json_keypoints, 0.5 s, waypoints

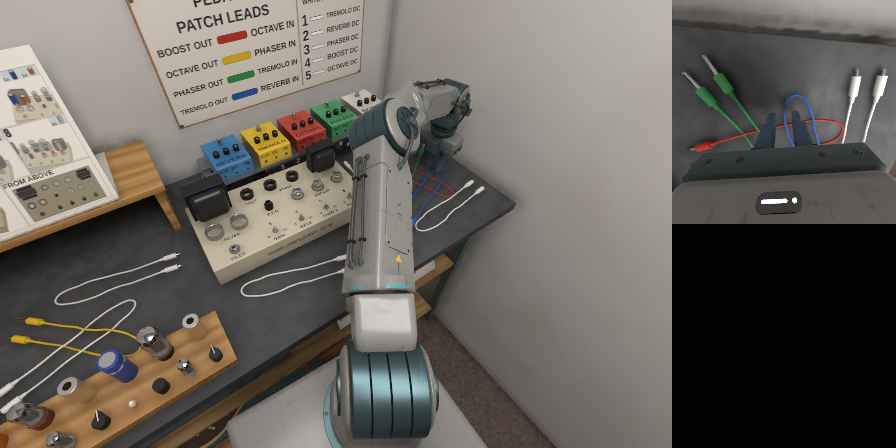R 510 -526 34, 3 -8 -100, -97 -23 -1, 22. Base. Head -30 50. Camera -9 111 665, 56 -32 -76, -50 -87 0
{"arm": {"points": [506.7, -515.7, 154.0, 530.1, -521.0, 34.5, 489.5, -530.6, 34.3]}, "base": [0.0, 0.0, 0.000], "head": [-0.522, 0.866]}

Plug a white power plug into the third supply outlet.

{"arm": {"points": [475.8, -337.3, 218.4, 499.0, -337.1, 98.8, 462.0, -356.4, 98.9]}}
